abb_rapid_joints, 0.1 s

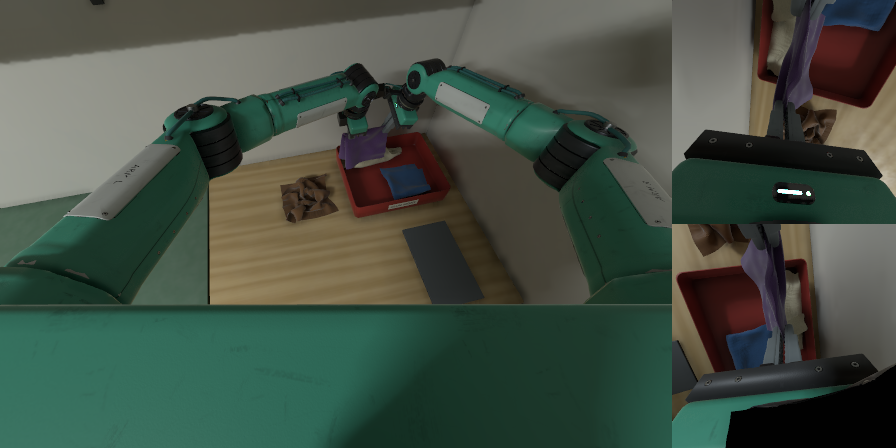R joints 73 25 -82 57 84 -61 -76, 804 -161 242, 24 30 -93, 92 22 31, 4. L joints 76 -2 -89 48 62 -71 -22, 777 -51 241, 31 3 -95, -92 -23 -31, 4. Torso joints 822. Base. Head 0 60. Camera 128 -5 815, 49 0 -87, 0 -100 0
T_ROB_R: MoveAbsJ [73.1,24.8,-82.5,57.5,84.4,-60.8,-75.7], vmax, fine, tool0;
T_ROB_R: g_MoveTo 4.3;
T_ROB_L: MoveAbsJ [75.7,-1.9,-89.1,48.0,62.3,-71.2,-21.9], vmax, fine, tool0;
T_ROB_L: g_MoveTo 3.7;
Set_torso [821.5];
Set_base [0.0,0.0,0.0];
Set_head [-0.1,59.9];

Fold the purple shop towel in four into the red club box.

T_ROB_R: MoveAbsJ [73.3,24.9,-82.7,58.3,83.8,-60.8,-74.7], vmax, fine, tool0;
T_ROB_R: g_MoveTo 3.8;
T_ROB_L: MoveAbsJ [75.7,-0.9,-89.1,49.7,62.1,-71.5,-21.1], vmax, fine, tool0;
T_ROB_L: g_MoveTo 2.1;
Set_base [10.6,-7.7,-1.1];
Set_head [0.0,60.0];
